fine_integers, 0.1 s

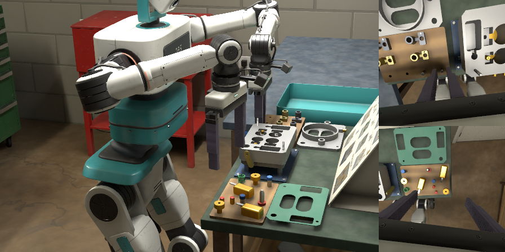R 411 -351 169, 0 0 -100, -15 -99 0, 128. L 373 103 61, 0 0 -100, 4 -100 0, 25. Base. Camera 826 -1628 794, -34 86 -38, 93 36 -4
41088,-35111,16852,31320,-2436,46,12800,37274,10304,6120,31396,621,-18,2451,0,0,0

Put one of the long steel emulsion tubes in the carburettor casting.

41094,-35110,16857,31321,-2438,46,12800,37244,10211,5305,31392,637,-6,2451,7,-3,-2
